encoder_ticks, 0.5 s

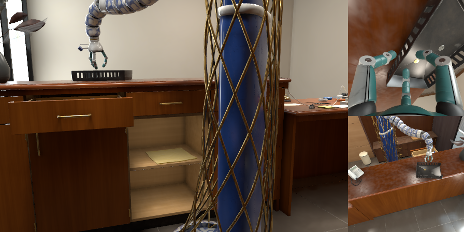R joints -34 18 24 8 13 -30 60, 878 -284 1044, 10 -22 -97, 41 -88 24, 50, tips 0 -33 147, 28 16 147, -28 16 147. Torso joints 860. Camera -393 1058 1012, 47 -87 -16, -88 -48 -1
1666,2255,2318,2140,2201,1709,2725,50,0,-33,147,28,16,147,-28,16,147,860

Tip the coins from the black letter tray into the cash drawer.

1699,2268,2284,2104,2145,1753,2717,49,0,-33,147,29,16,147,-29,16,147,860
